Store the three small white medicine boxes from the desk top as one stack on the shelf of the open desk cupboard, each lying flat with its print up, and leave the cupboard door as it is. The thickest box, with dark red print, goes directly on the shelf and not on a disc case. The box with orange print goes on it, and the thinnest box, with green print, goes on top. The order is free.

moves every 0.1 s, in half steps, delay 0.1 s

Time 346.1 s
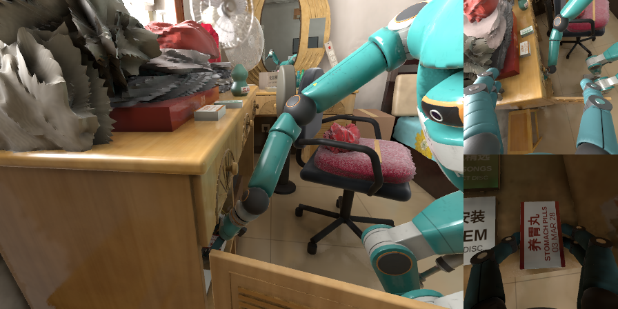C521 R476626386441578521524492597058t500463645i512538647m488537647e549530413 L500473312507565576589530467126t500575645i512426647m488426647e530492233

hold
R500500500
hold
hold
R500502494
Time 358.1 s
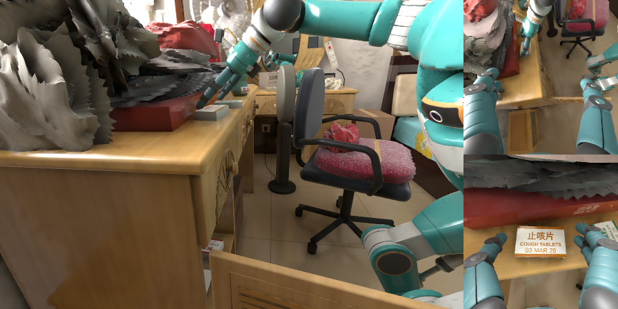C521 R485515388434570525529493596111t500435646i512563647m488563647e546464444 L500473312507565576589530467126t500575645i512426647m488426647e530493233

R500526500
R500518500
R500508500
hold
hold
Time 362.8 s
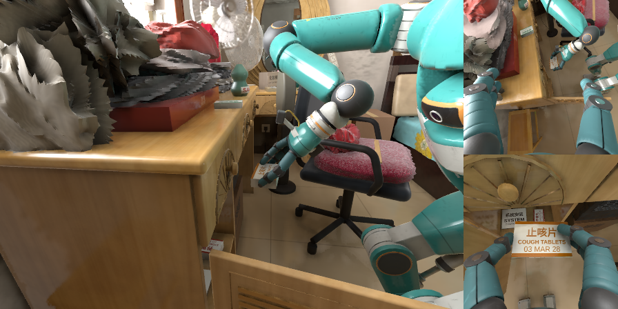C521 R516563370434572523526493596077t500449646i512534646m488553646e534488419 L500473312507565576589530467126t500575645i512426647m488426647e530492233

R474602507500500502500
R468600509500500504500e509558488
R464600512e509554486
R459596514500498502500
R453592516500498502500
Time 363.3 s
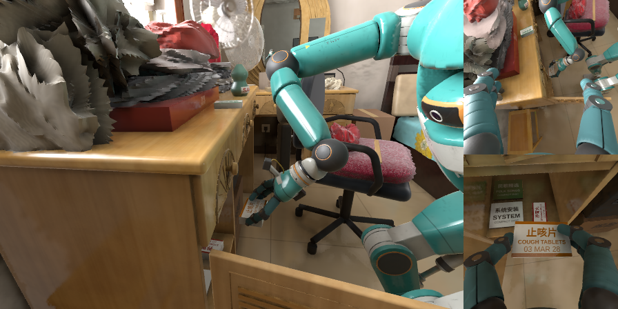C521 R509588372432570524526493596077t500449646i512534646m488553646e536502417 L500473312507565576589530467126t500575645i512426647m488426647e530492233

R445586518
R437580521500498502500
R429568521
R425556523498496500500
R427542523498496498500e505516486
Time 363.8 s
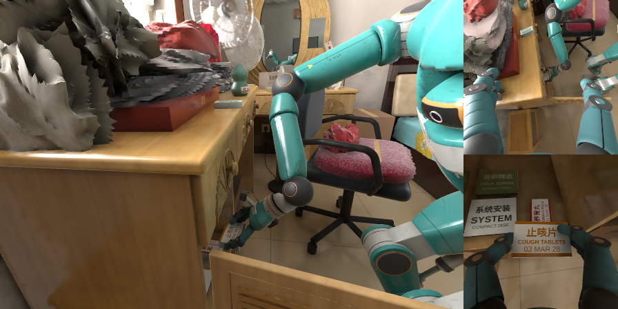C521 R493610377431569523525492597077t500449646i512534646m488553646e540515414 L500473312507565576589530467126t500575645i512426647m488426647e530493233

R433528523
R443516516498498498500
R455510514
R464506510498498498500
R474504507
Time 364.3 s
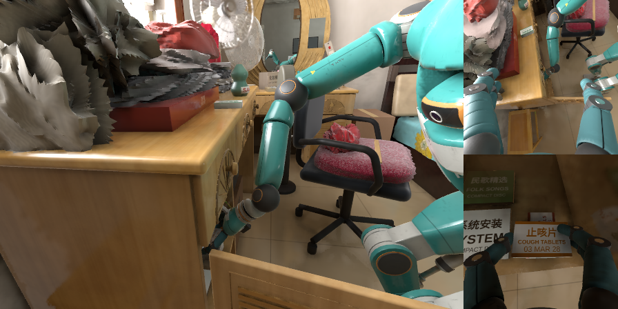C521 R475618383432570521522493597077t500449646i512534646m488553646e541519410 L500473312507565576589530467126t500575645i512426647m488426647e530493233

R486500505
hold
R500500500
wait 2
R500506500502498500500
R500510500502498498500
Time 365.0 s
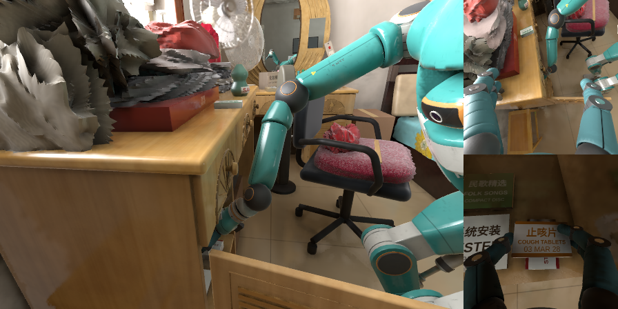C521 R472618384432570520522493597077t500449646i512534646m488553646e541519410 L500473312507565576589530467126t500575645i512426647m488426647e530493233

R500510500
R500508500
R502508500
R500508500
R500500500
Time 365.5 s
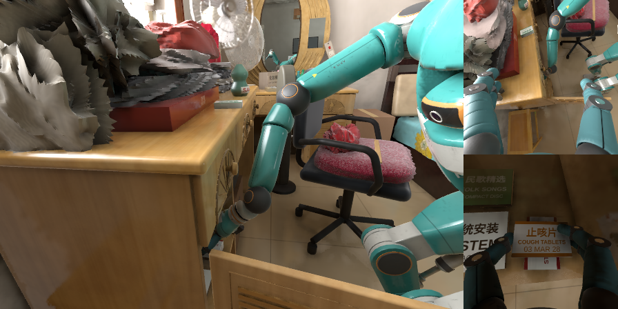C521 R472620384432571520521492598077t500449646i512534646m488553646e542521408 L500473312507565576589530467126t500575645i512426647m488426647e530493233

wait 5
Rt500506500m500492500
Rt500501500m500499500
Rt500499500i500501500m500501500
R500500500t500497500i500503500m500502500
Rt500496500i500505500m500503500
Rt500494500i500510500m500506500
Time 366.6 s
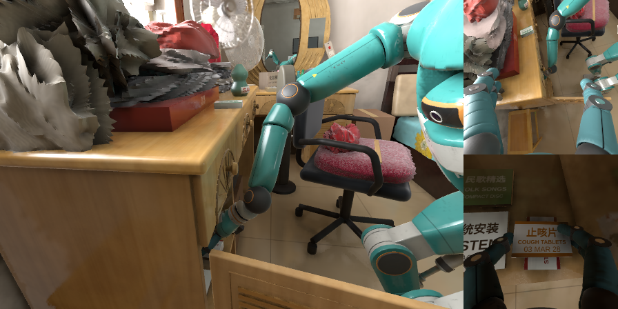C521 R472620384432571520521492598080t500447645i512534646m488555646e542521408 L500473312507565576589530467126t500575645i512426647m488426647e530493233

Rt500488500i500527500m500513500
Rt500492500i500523500m500509500
Rt500496500i500516500m500503500
Rm500496500
hold
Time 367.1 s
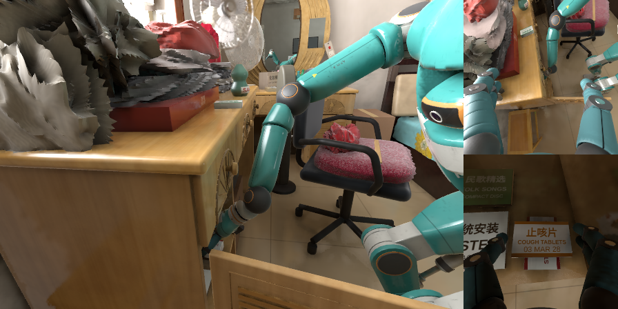C521 R472620384432571520521492598109t500437646i512560646m488566646e542521408 L500473312507565576589530467126t500575645i512426647m488426647e530493233

Rm500497500
R504498498
R516492495
R534488493
R556484488
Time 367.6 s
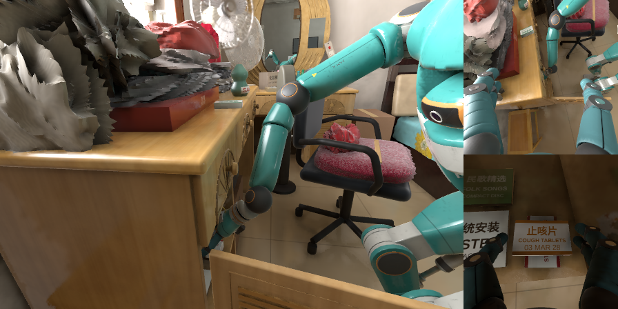C521 R475619383432571520521492598108t500437646i512562647m488562646e541519410 L500473312507565576589530467126t500575645i512426647m488426647e530493233

R575480481
R589474478
R591470478
R583468480e494486510
R565474485
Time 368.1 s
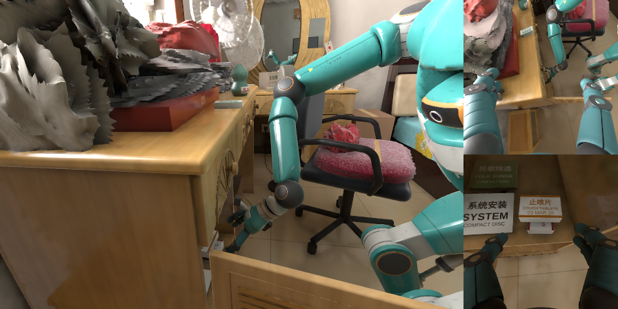C521 R496612378432571519521493598108t500437646i512562647m488562646e540515416 L500473312507565576589530467126t500575645i512426647m488426647e530493233

R534486493502500500500
hold
R500500498
hold
hold
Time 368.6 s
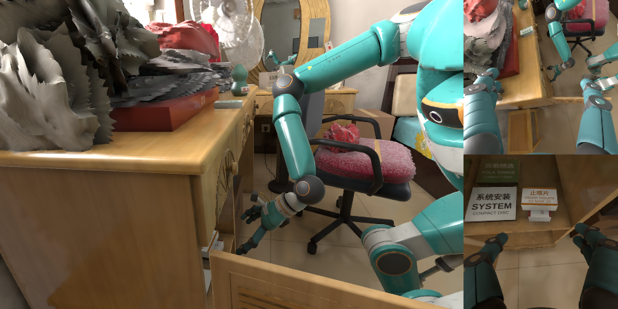C521 R503610376432571520521492598108t500437646i512562647m488562646e540515416 L500473312507565576589530467126t500575645i512426647m488426647e530493233

R502482502500500498500t500502500i500497500m500497500
R504462504498502496500t500511500i500489500m500489500
R504436508498504494500t500511500i500488500m500487500
R508420512498504492500t500509500i500488500m500488500
R509404516498504492500t500506500i500495500m500495500e488420537
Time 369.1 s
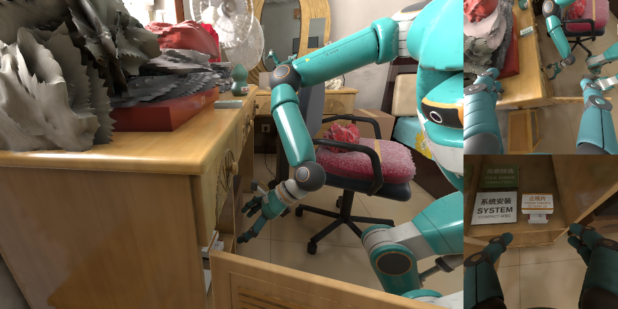C521 R504597378435574520522493597085t500447646i512550646m488549646e538505422 L500473312507565576589530467126t500575645i512426647m488426647e530493233

R511398518498504492500t500504500i500495500m500495500e492416538
R511396520498504492500t500506500i500496500e498414540
R513398519498504492500t500498500i500496500m500496500e504418540
R513396521498504494500t500499500i500498500m500499500e510416540
R517396523500502494500t500499500m500499500e516416539
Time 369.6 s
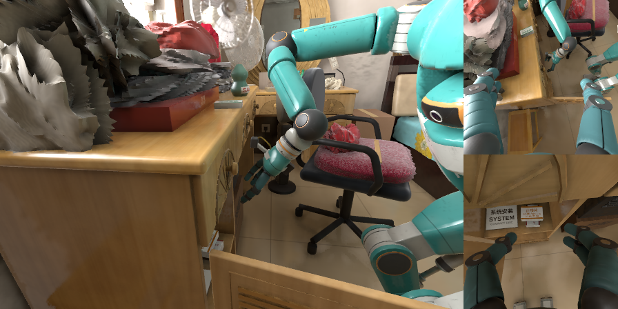C521 R508570383441578520526494596077t500450646i512545646m488544646e538482433 L500473312507565576589530467126t500575645i512426647m488426647e530493233

R517396521500500494500t500505500i500496500m500496500e522416539
R517398523t500502500i500499500m500499500e530422543
R517398525500500496500t500505500i500497500m500497500e538422542 Le504494498
R515398529t500501500i500502500m500502500e544420542
R513404533500498498500e554432548
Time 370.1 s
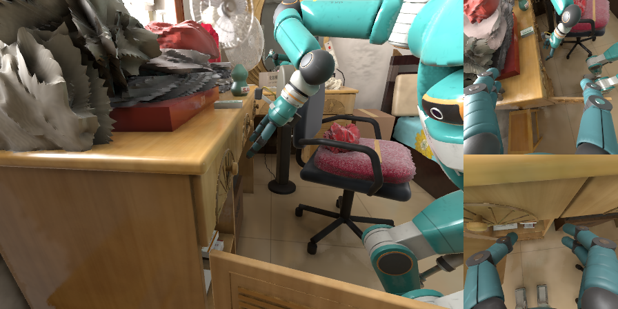C521 R513542390444581520525494597070t500455646i512542647m488542646e547461444 L500473312507565576589530467126t500575645i512426647m488426647e530492233

R506400538500496500500e566436553
R496406548502494502500e577444561
R486416559504492504500e583462563
R471430571504490508500e589480564
R459448578504488512500
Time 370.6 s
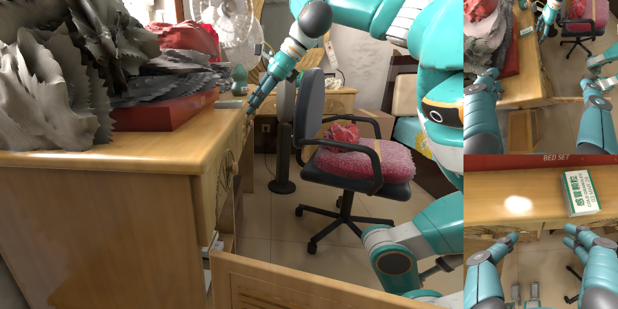C521 R512520402441579518520493598073t500454646i512544647m488544646e563449457 L500473312507565576589530467126t500575645i512426647m488426647e530492233

R451468576507488514500
R449486570507490514500
R454504558504492512500
R462514544503492512500
R471516531502494510500
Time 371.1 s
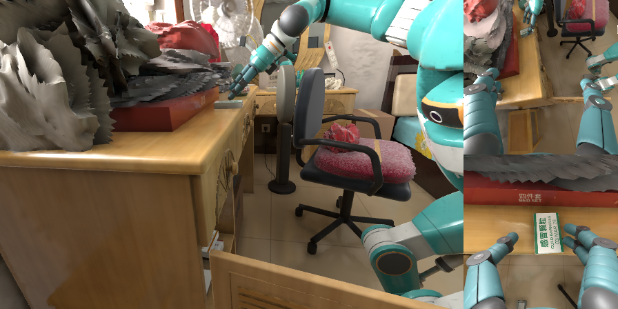C521 R499515420431571515512490599073t500454646i512544646m488544646e580452469 L500473312507565576589530467126t500575645i512426647m488426647e530492233

R481514521502496506500
R490510510
R496504502500500502500
R500500500
hold
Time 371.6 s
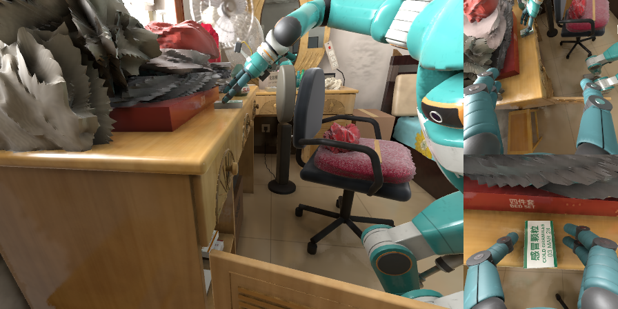C521 R495517423428568514509489599073t500454646i512544646m488544646e582455471 L500473312507565576589530467126t500575645i512426647m488426647e530492233

hold
R504500498
R508502494500498500500
R506508496
R502514498
R500516500
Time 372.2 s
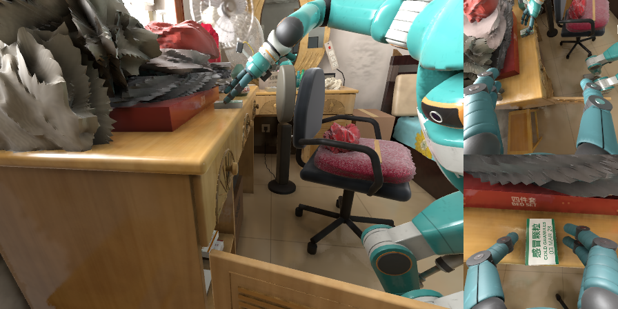C521 R496518423428568514509489599073t500454646i512544646m488544646e582456471 L500473312507565576589530467126t500575645i512426647m488426647e530492233

R500512500
hold
R502502500
Rt500504500i500496500m500496500
R500500500t500511500i500488500m500488500
